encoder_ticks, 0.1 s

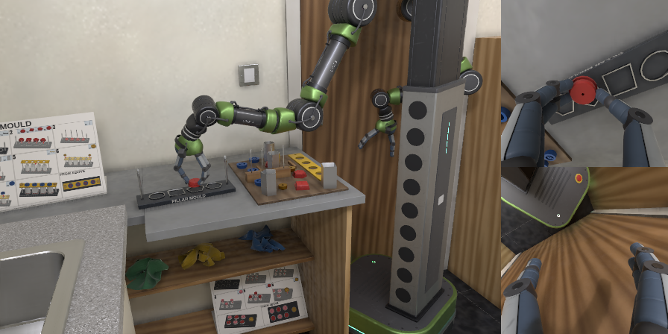R joints -37 -42 129 -4 -108 -3, 179 -159 825, 26 16 -95, 72 62 30, 126, tips 0 -75 146, 12 74 147, -12 74 147. L joints 69 24 82 23 -75 145, 327 743 925, -2 -3 -100, 84 54 -3, 31, tips 0 24 145, 12 -24 147, -12 -25 147. Torso joints 678. Base. Camera -697 1439 1384, 69 -64 -33, -69 -72 -6
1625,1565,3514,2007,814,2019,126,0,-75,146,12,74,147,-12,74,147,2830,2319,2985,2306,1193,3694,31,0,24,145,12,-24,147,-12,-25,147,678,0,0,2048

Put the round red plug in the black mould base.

1625,1566,3514,2007,813,2019,126,0,-75,146,12,74,147,-12,74,147,2811,2448,2752,2318,1304,3660,17,0,13,142,12,-16,145,-12,-16,145,678,0,0,2048
